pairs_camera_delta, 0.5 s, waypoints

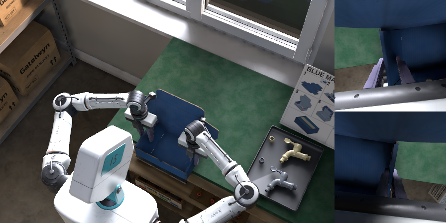R 114 206 1948, 4 53 85, 87 40 -29, 9. L -87 105 1995, 13 57 81, 87 34 -37, 35. Base. Camera 2549, -3 -52 -85

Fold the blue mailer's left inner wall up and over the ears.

R: position x=-2 y=+0 z=+1 rotation rx=+0.2 ry=-0.6 rz=-0.1 grip=-4 | L: position x=-11 y=+0 z=+12 rotation rx=+3.4 ry=-4.6 rz=+2.8 grip=-19
